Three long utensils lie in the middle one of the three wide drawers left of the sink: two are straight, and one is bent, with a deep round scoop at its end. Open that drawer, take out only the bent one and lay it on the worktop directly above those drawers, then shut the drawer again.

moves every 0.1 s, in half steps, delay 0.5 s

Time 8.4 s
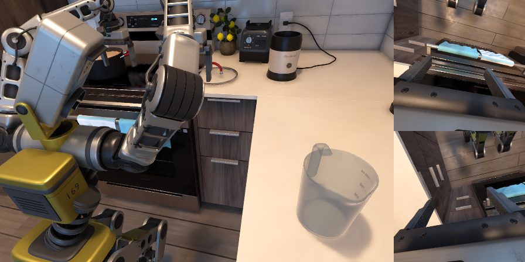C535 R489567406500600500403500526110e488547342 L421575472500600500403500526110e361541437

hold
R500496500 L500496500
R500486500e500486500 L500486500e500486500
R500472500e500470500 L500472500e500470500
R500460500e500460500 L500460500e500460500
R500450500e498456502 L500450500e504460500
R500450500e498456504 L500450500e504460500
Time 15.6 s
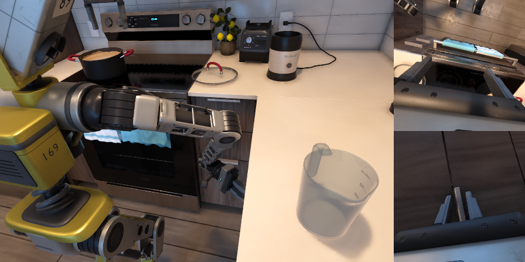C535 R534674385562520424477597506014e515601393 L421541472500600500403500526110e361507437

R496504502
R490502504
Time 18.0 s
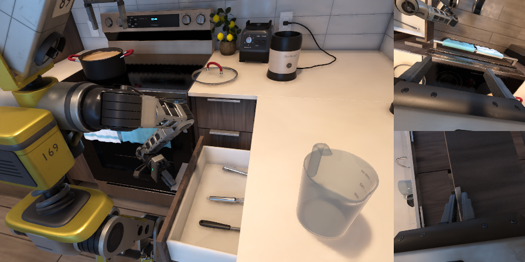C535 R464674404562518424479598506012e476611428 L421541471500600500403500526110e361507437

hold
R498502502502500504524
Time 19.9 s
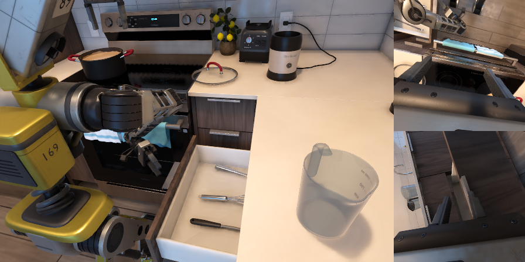C535 R452663419558534426478594525036e472594439 L421541472500600500403500526110e361507437

R577506524532514497504
R583512522534512495500
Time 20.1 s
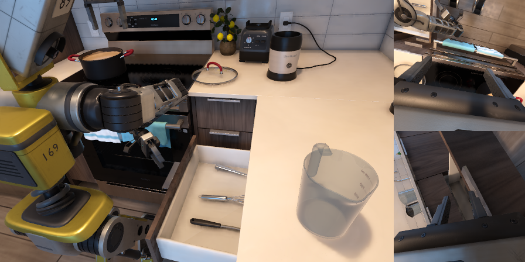C535 R455660421555540427479591535039e475590439 L421542472500600500403500526110e361507437

R587520522534512495504
R589526520534514497500e563494444
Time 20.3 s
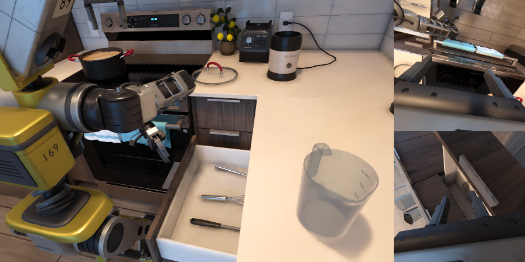C535 R461657425552549430481586547043e482584438 L421541472500600500403500526110e361507437

R590532518534514497505e566514430
R592536518534512497500e558516431
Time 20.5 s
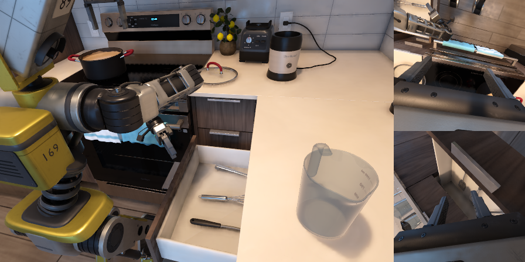C535 R469656428548557434485580558048e489579435 L421541472500600500403500526110e361507437

R592540518534512495500e550520429
R592544518534512495500e542524431
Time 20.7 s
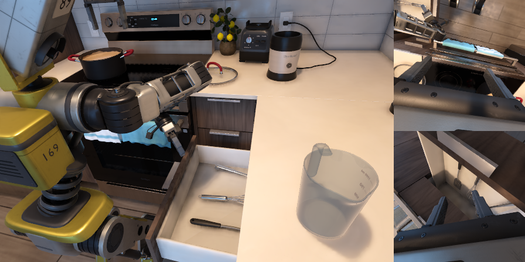C535 R480658431546566441490570571056e499574428 L421542472500600500403500526110e361507437

R594548516534512497500e533516441
R594550516534512497500
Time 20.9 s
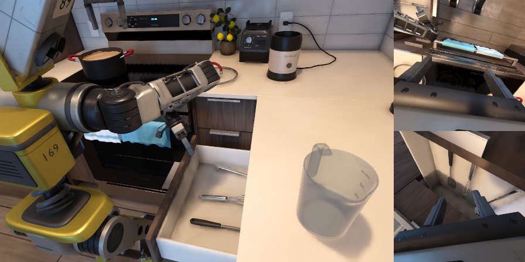C535 R489661433543573447495561579061e507576421 L421542472500600500403500526110e361507437

R590550516534512497500
R588552516534512497500
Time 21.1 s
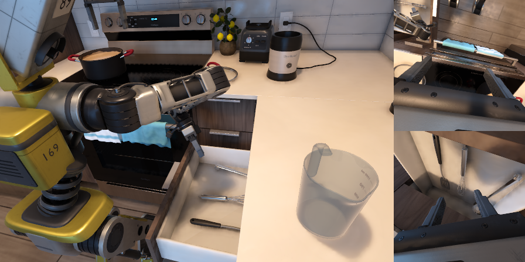C535 R499665435542579454500550586061e512578414 L421541471500600500403500526110e361507437

R582550516534512497500
R570544514530510499500
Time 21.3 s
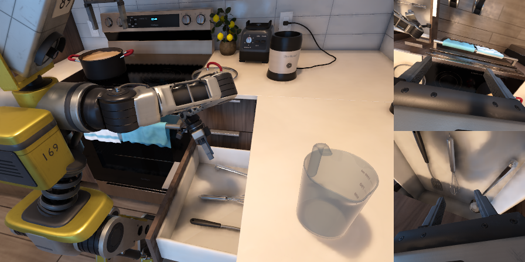C535 R509670437541583462505539592061e516580407 L421541472500600500403500526110e361507437

R554534511524508499500
R536524509516504500500
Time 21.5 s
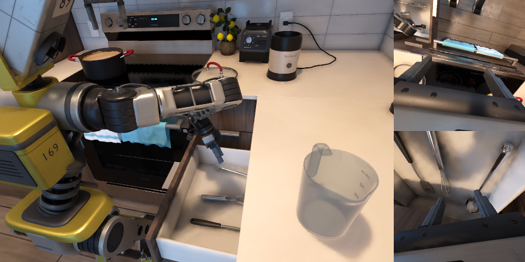C535 R519675438540587471509528596061e518581403 L421542472500600500403500526110e361507437

R518512506510502500500
R506504502
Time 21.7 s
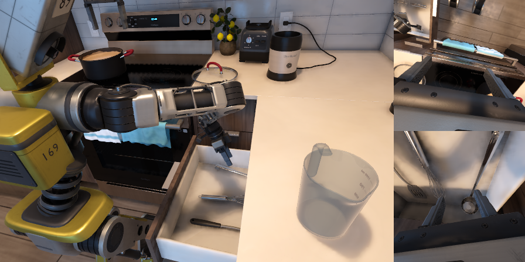C535 R529681440540589480514516598061e519583399 L421541472500600500403500526110e361507437

hold
hold
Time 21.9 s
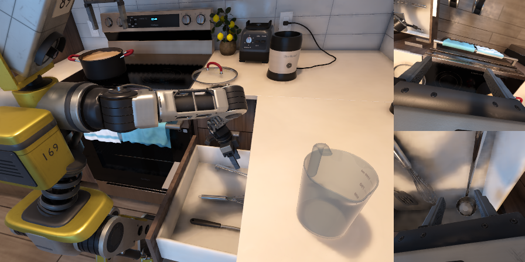C535 R536685441540591488518506598061e519584397 L421541472500600500403500526110e361507437

hold
hold
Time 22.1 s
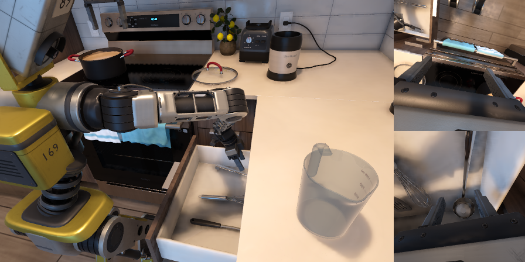C535 R539687442540591491519501598061e519585397 L421541472500600500403500526110e361507437

R504512500500500500505
R512524498500502500508
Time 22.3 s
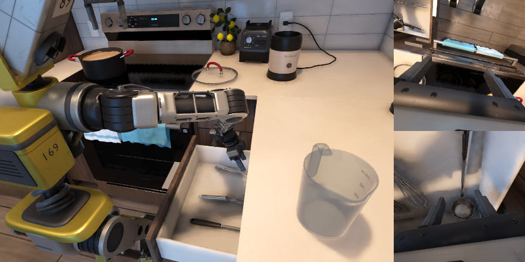C535 R540688442540592493519499598061e519585396 L421541472500600500403500526110e361507437

R522544493
R528560491
R528570491
